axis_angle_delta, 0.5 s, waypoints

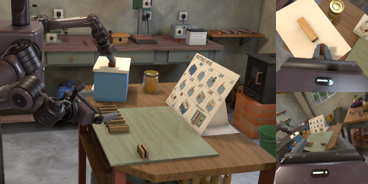R 321 -507 371, 77 63 -14, 56 -76 -34, 110. L 517 600 237, 44 33 -84, 60 -80 0, 13. Base. Camera 176 -1636 792, 21 93 -31, 98 -20 5

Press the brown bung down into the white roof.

right position: 0.1 0.1 0.1; rotation: 0.10 0.99 0.08 0.1
left position: 0.1 0.0 0.8; rotation: -0.47 0.88 -0.10 1.3; gripper: 5.2
